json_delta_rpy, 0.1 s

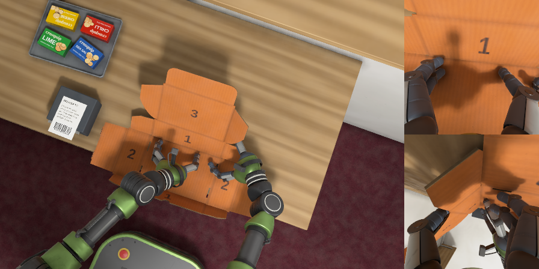R 611 -66 820, 16 78 -60, -95 -4 -30, 73, tips 0 -43 145, 12 52 145, -12 41 147. L 566 53 802, 61 13 -78, 13 -99 -7, 101, tips 0 60 145, 12 -58 147, -12 -58 147. Base. Camera 428 -82 2309, 14 6 -99, 40 -92 0

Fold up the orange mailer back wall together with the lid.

{"right": {"position": {"x": -0.8, "y": 0.1, "z": 0.3}, "grip": 0.56, "thumb": {"thumb_x": 0.0, "thumb_y": -1.1, "thumb_z": 0.2}, "middle": {"middle_x": 0.0, "middle_y": 1.0, "middle_z": 0.2}}, "left": {"position": {"x": -0.8, "y": 0.0, "z": -0.4}, "rotation": {"roll": 0.1, "pitch": 0.1, "yaw": 0.1}}}
